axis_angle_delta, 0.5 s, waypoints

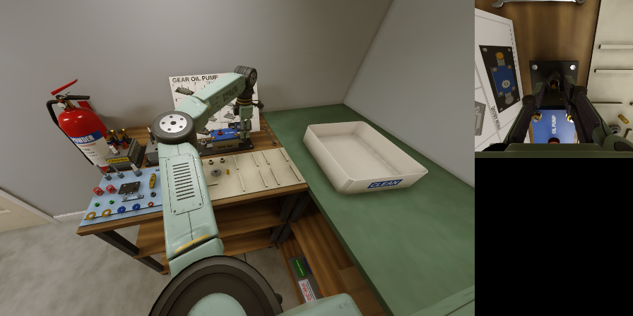R 829 -226 69, 0 0 -100, -100 6 0, 34. Camera 234 -23 511, 68 -20 -70, -28 -96 0

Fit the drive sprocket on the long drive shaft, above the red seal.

position: -0.5 0.6 3.0; rotation: -0.05 0.76 -0.65 0.1; gripper: 3.4
